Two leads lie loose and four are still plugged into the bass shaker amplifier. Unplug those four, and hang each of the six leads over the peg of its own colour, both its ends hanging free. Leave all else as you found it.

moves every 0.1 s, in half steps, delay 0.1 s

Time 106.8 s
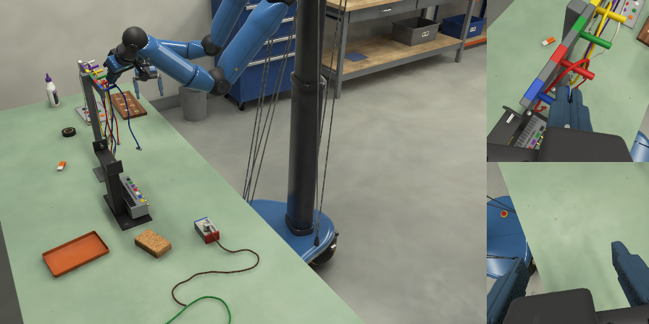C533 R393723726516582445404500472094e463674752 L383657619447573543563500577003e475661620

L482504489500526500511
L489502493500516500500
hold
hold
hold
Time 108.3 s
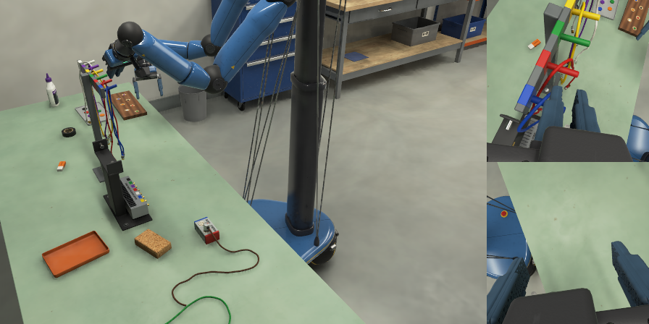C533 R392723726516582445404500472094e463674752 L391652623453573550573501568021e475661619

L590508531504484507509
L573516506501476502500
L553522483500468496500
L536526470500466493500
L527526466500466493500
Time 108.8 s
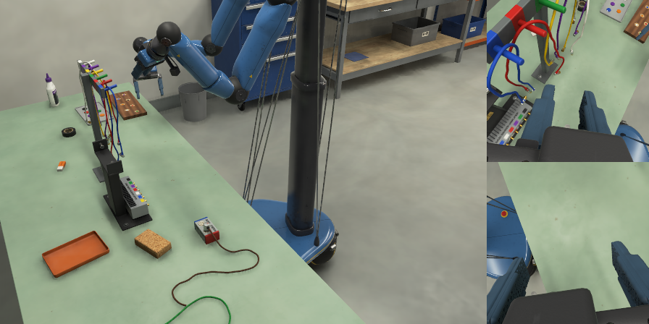C533 R393723726516582445404500472094e463674752 L409657624442572537554501584030e492673626

L523524464500466496500
L522522462499464498503
L525522463500464500500
L525522463500464500500
L522522462499462498500
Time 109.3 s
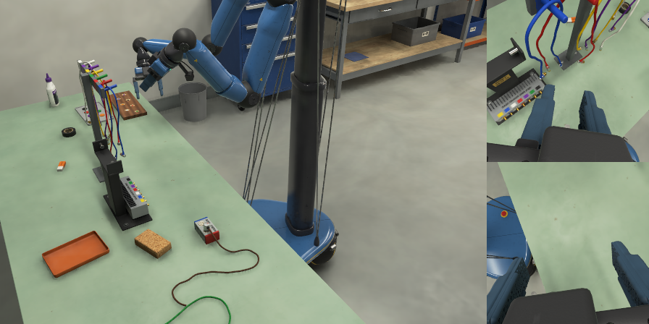C533 R393723726516582445404500472094e463674752 L415663614434573516523499597033e503678630

L522522462499462498500
L524522461500464500500
L525524460500464500500
L527524459500464500500
L528526461499464498500
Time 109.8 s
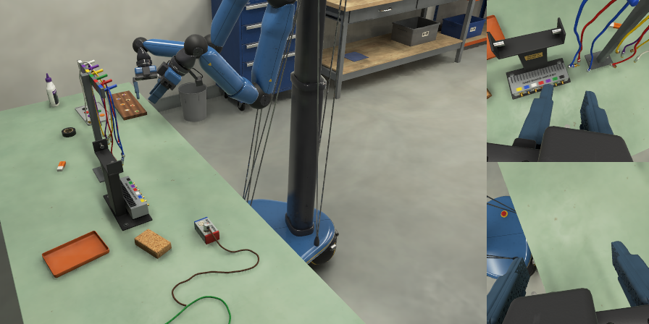C533 R392723726516582445404500472094e463674752 L421669604433574495492499600033e510681634

L530526460499462498500
L530528460500462500500
L532530459500464500500
L535532457499464498500
L537534456499464498500
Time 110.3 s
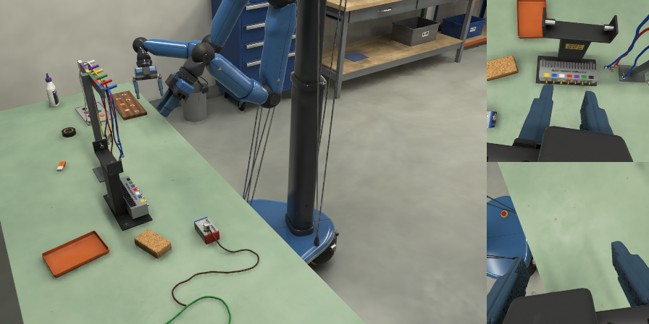C533 R393723726516582445404500472094e463674752 L430677593439574472458499591033e519683639

L538536455500464500503
L542540453498462501500
L544542452498462501500
L548546451500464500500
L552550449499464498500
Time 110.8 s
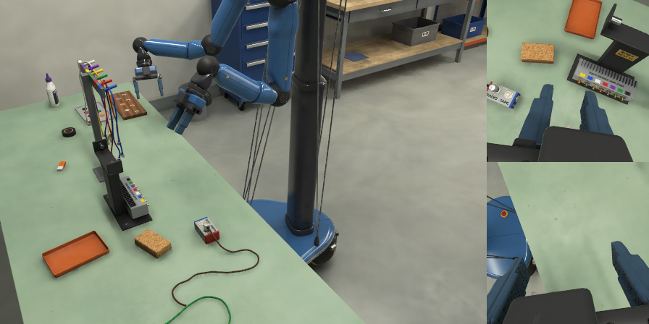C533 R393723726516582445404500472094e463674752 L441688580452574453429499571036e528683643

L557558446499464498500
L559562443500464500500
L564566442500464500500
L565566444500466500500
L565568444500466500500
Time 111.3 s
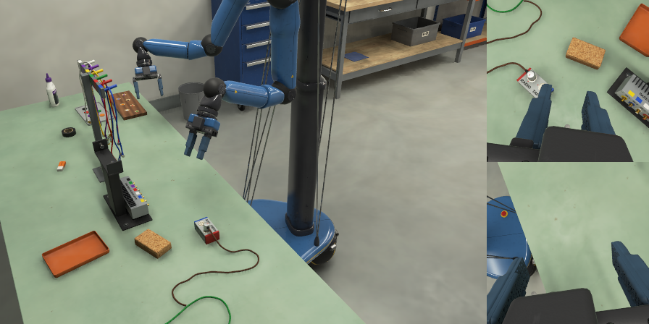C533 R393723726516582445404500472094e463674752 L457705565471574440410500543036e534683647

L565566444499466498500
L565566444499466498500
L565566444500466500500
L565566444500466500500
L565568444500466500500
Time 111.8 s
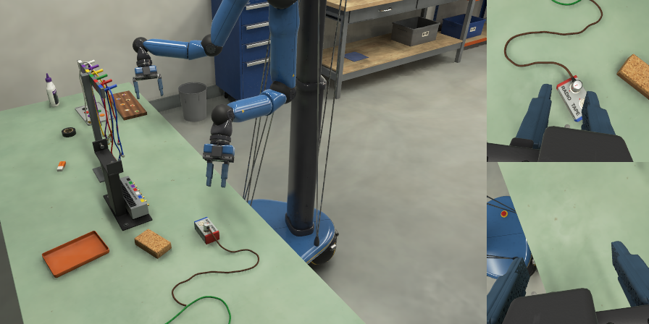C533 R393723726516582445404500472094e463674752 L477725548494575434400500509036e533683647

L565568444500466500500
L559562447500468500500
L536536470500480500500
L511510491
hold
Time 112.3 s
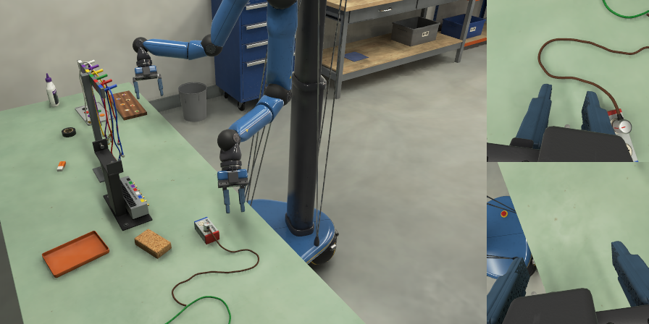C533 R392723726516582445404500472094e463674752 L489738538508575434401500488036e529683643

hold
L500498500
hold
L499500498
L497500499
hold
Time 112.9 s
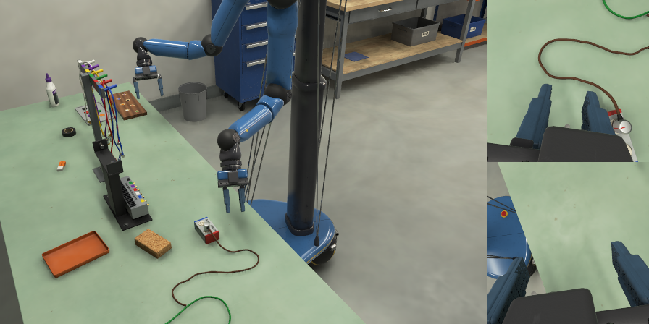C533 R393723726516582445404500472094e463674752 L489738538508575434401500488036e528683642

hold
hold
B500502499
B498506498
B496513495
B494521492
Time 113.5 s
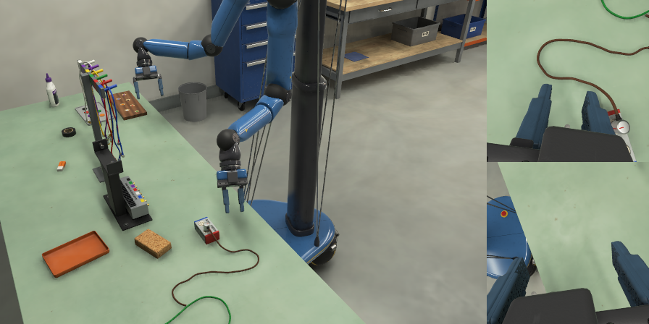C533 R393723725516582445404500472094e465674750 L488737537508574434401500488036e529683640

L504502495500500500500 B492528489
R503496494 B490533487
B489538485
B489542484
B488545482
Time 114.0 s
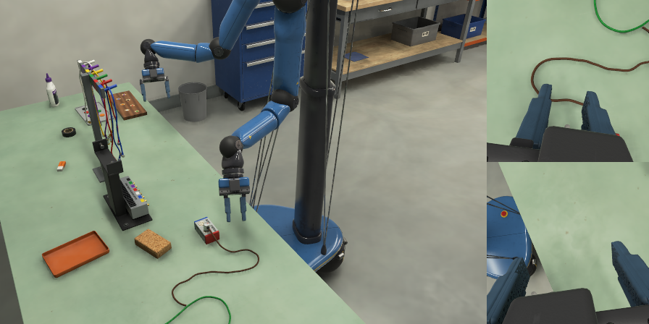C533 R404723716513582444403500477094e477674736 L490738523505574433400500493036e536683623

B487548481
B486550481
B486550481
B487549481
B487547481
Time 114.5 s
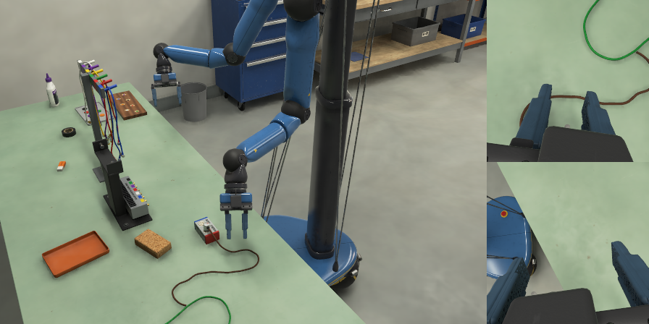C533 R418723701509582443401500484094e493674716 L490738502500574433400500500036e543683599

B488544482
B489540484
B490535486
B491529488
B493523491
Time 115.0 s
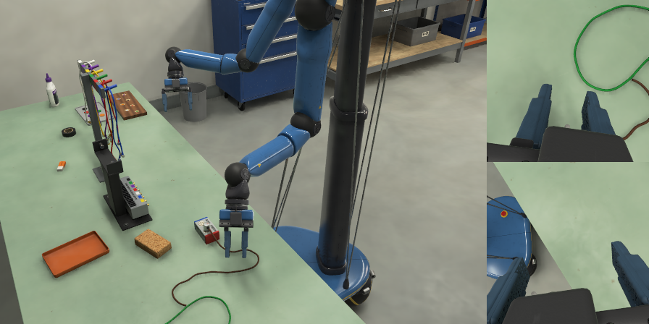C533 R429723688505582443400500490094e504674700 L489738485496575433400500506036e548683579

B495517494
B497511496
hold
hold
hold
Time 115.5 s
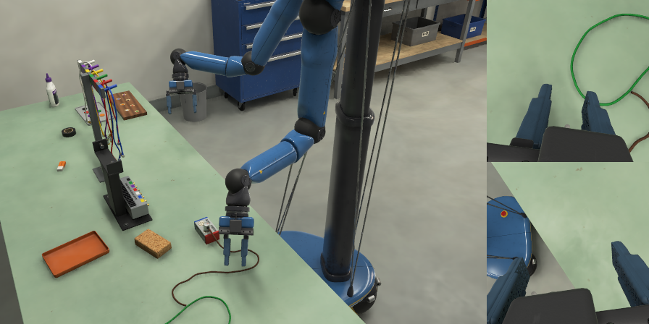C533 R433723683504582443400500492094e507674695 L489738480494575434400500508036e549683575

hold
hold
hold
hold
hold
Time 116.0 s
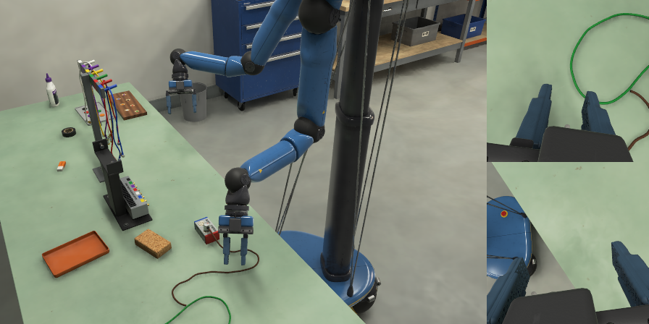C533 R433723684504582443400500492094e507674696 L488738481495574433400500508036e549683575

hold
L495522480500500500497
L492544454
L490554443
L490554446500500500493
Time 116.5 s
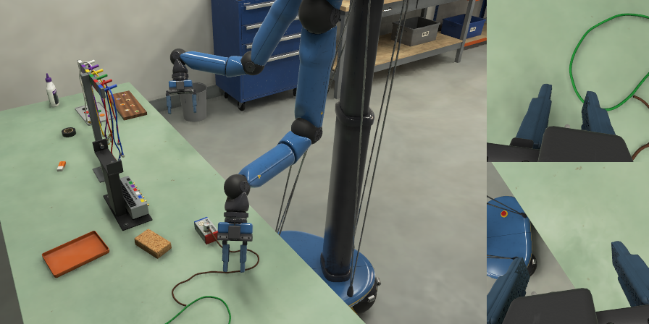C533 R433723684504582443400500492094e507674696 L487744474495574433400500508033e543683568

L490554446
L491552448
L492550449
L491546457
L494536469
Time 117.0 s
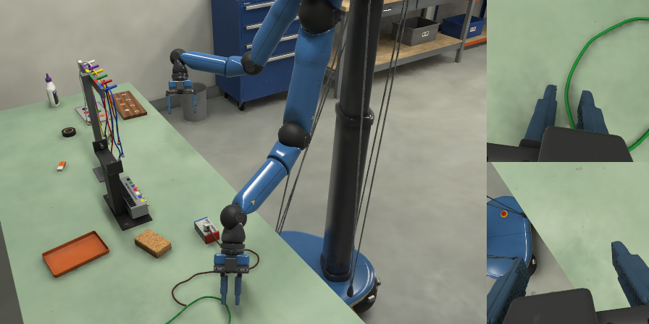C533 R433723684504582443400500492094e507674695 L485759460495574433400500508026e531678553

L497526483500500500497
L499516494
L500510500
hold
hold
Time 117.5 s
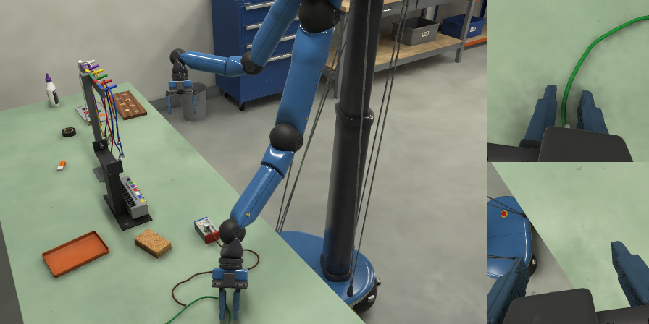C533 R433723684505582443400500492094e507674695 L484764456495574433400500508023e528676548

hold
L502500499500500500477
hold
hold
hold
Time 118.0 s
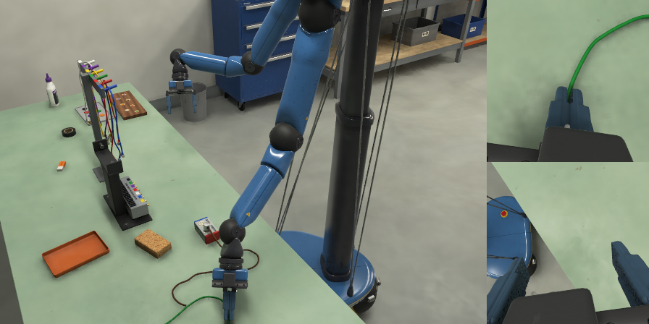C533 R433723684505582443400500492094e507674696 L484764456495574433400500508003e528676548

hold
hold
hold
hold
hold
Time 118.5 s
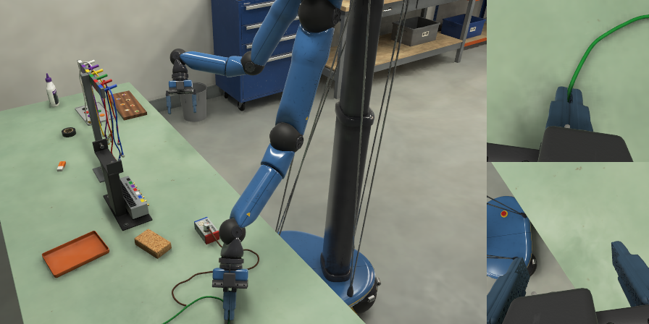C533 R433723684505582443400500492094e507674695 L484764456495574433400500508003e528676548

L502502499
hold
hold
hold
hold
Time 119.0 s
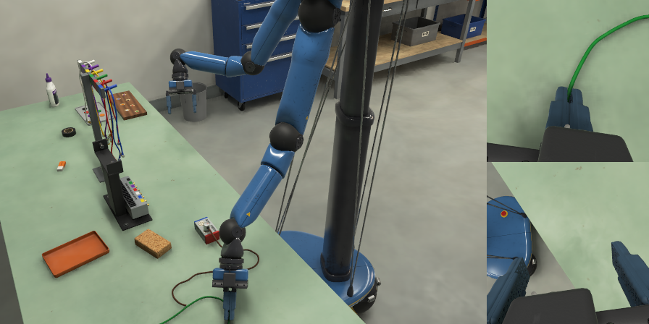C533 R433723684504582443400500492094e507674696 L484764456495574433400500508003e528676548

L502472499
L501440502500502500500
L497414502500510500500
L498402504500518500500
L497396506500524500500
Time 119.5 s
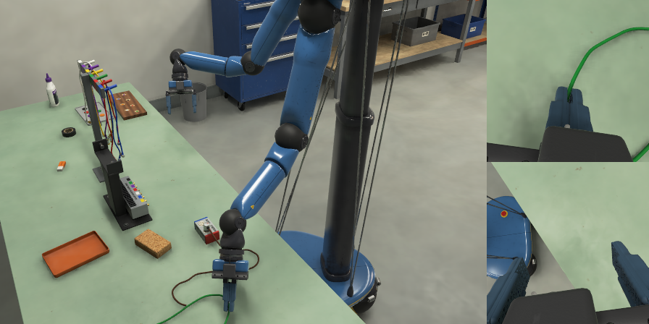C533 R432723684505582443400500492094e507674695 L484753457493574434401500511003e533679554

L495394507498526501500
L494396506498526501500
L493396504500524500500
L492394507500526500500
L493392508500526500500
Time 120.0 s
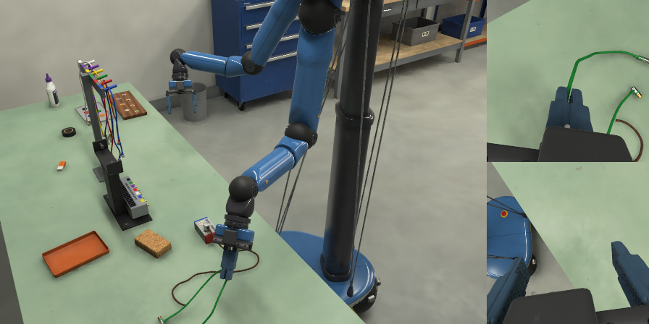C533 R433723684505582443400500492094e507674695 L483725459478575437406500533003e541682562

L493392508498526501500
L495392507498526501500
L494394510500526500500
L494394513500526500500
L489396520500528500500
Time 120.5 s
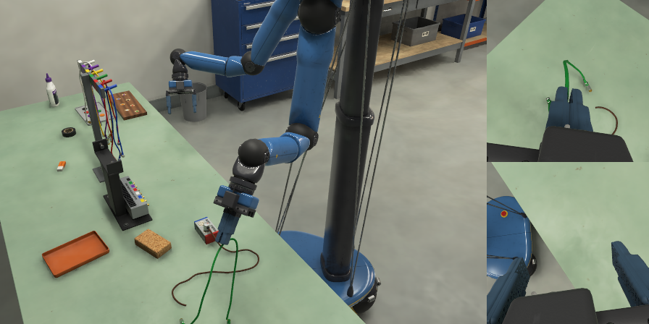C533 R433723684504582443400500492094e507674695 L481694462461574445418500557003e540681557

R499496503500502500500 L486400531500530500500
R496474509498510501500 L480406546500532500500
R492448518497520502500 L475414561500534500500
R491438524494524501500 L470428575500536500500
R491438524494524501500 L464442586500536500500
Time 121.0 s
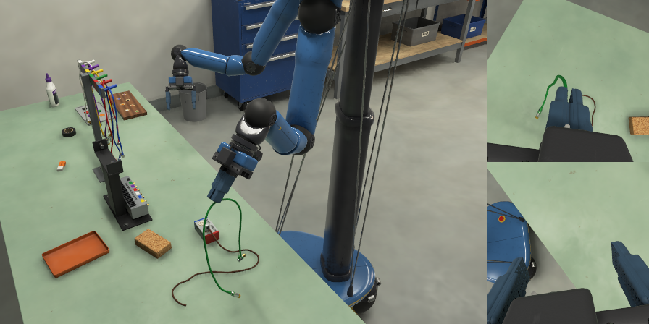C533 R431717686499581442400499500094e508674696 L477671472449574457435500576003e537679551

R491440524494524501500 L462460594500534500500
R491438524494524501500 L460472599501532502500
R489438525494524501500 L460484602501532502500
R489438525496522500500 L458490603501530502500
R491438524496522500500 L458492603501528502500
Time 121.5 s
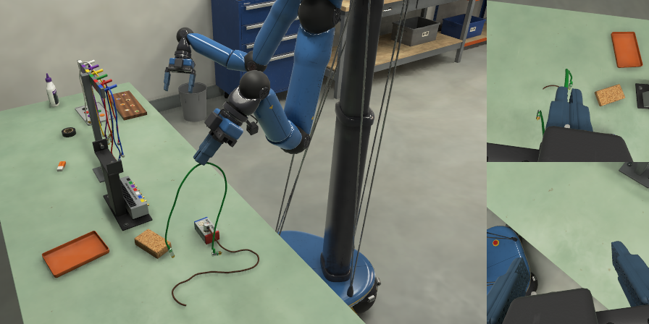C533 R428698693483578439403498525094e509674700 L465661500437574476464500593003e533679555

R488438523495524503500 L459492605500530500500
R488438523493524504500 L461494604500530500500
R489438525495524503500 L461494604501528502500
R491438524495524503500 L461492604503528501500
R491440524494526501500 L462492603503528501500
